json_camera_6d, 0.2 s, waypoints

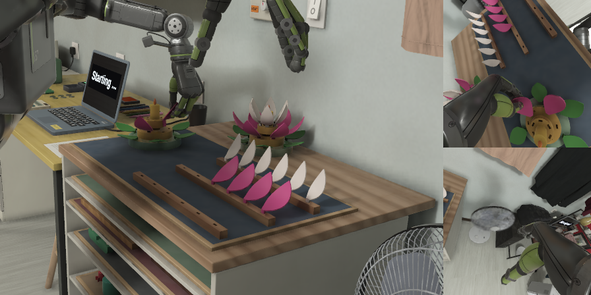R 29 -107 712, -3 96 29, 100 1 8, 96, tips 15 -12 123, 21 106 124, 4 106 125, -13 107 122, -28 104 102. L -125 -95 1568, -33 75 57, -58 -64 50, 0, tips 15 -42 124, 23 -54 125, 6 -53 125, -10 -43 56, -22 -41 51. Base. Camera 493, 4 -95 -29
{"right": {"position": [0.029, -0.107, 0.712], "rotation": [-0.079, -0.290, 0.954, 0.996, 0.009, 0.085], "gripper": 0.096, "thumb": [0.015, -0.012, 0.123], "index": [0.021, 0.106, 0.124], "middle": [0.004, 0.106, 0.125], "ring": [-0.013, 0.107, 0.122], "little": [-0.028, 0.104, 0.102]}, "left": {"position": [-0.125, -0.095, 1.568], "rotation": [-0.743, 0.163, -0.650, -0.581, -0.640, 0.503], "gripper": 0.000, "thumb": [0.015, -0.042, 0.124], "index": [0.023, -0.054, 0.125], "middle": [0.006, -0.053, 0.125], "ring": [-0.010, -0.043, 0.056], "little": [-0.022, -0.041, 0.051]}, "base": [0.000, 0.000, 0.000]}

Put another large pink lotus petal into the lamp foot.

{"right": {"position": [0.029, -0.107, 0.712], "rotation": [-0.079, -0.290, 0.954, 0.996, 0.008, 0.085], "gripper": 0.096, "thumb": [0.015, -0.012, 0.123], "index": [0.021, 0.106, 0.124], "middle": [0.004, 0.106, 0.125], "ring": [-0.013, 0.107, 0.122], "little": [-0.028, 0.104, 0.102]}, "left": {"position": [-0.126, -0.093, 1.568], "rotation": [-0.762, 0.134, -0.634, -0.561, -0.627, 0.541], "gripper": 0.000, "thumb": [0.016, -0.059, 0.117], "index": [0.022, -0.046, 0.122], "middle": [0.006, -0.045, 0.121], "ring": [-0.011, -0.042, 0.056], "little": [-0.021, -0.040, 0.052]}, "base": [0.000, 0.000, 0.000]}
